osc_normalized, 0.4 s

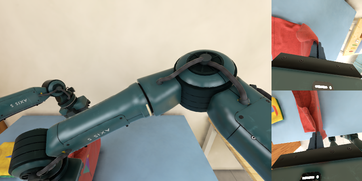R 319 200 1050, 27 16 -95, 0 -99 -17, 2. L 580 214 1043, 21 -40 -89, 0 -91 41, 3. Base. Head 0 28. Camera 120 0 1440, 88 0 -47, 0 -100 0

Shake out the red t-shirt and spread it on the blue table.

[-0.004, 0.000, 0.001, 0.000, 0.000, 0.000, 1.00, 0.000, 0.000, 0.000, 0.000, 0.000, 0.000, 0.99, 0.000, 0.000, 0.000, 0.000, 0.000]
